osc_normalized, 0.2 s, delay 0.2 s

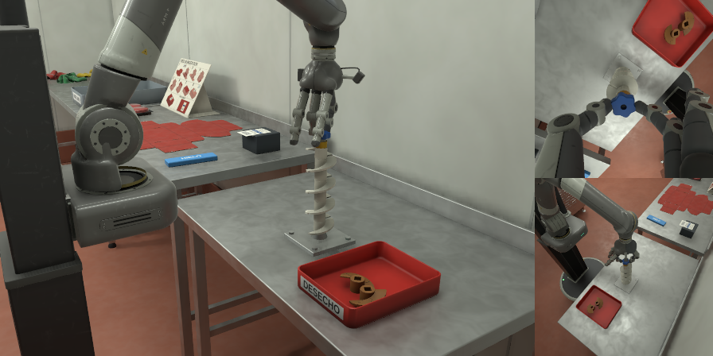R 588 30 308, -1 -1 -100, -85 -52 1, 34, tips 0 -30 175, 30 108 170, 0 27 178, -30 97 176. Camera -142 -956 610, 47 82 -33, 86 -50 -1

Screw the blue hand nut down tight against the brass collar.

[-0.004, 0.000, 0.001, -0.002, 0.002, -0.213, 0.74, 0.000, 0.000, 0.000, 0.000, 0.000, 0.000, 0.000, 0.000, 0.000, 0.000, 0.000, 0.000]
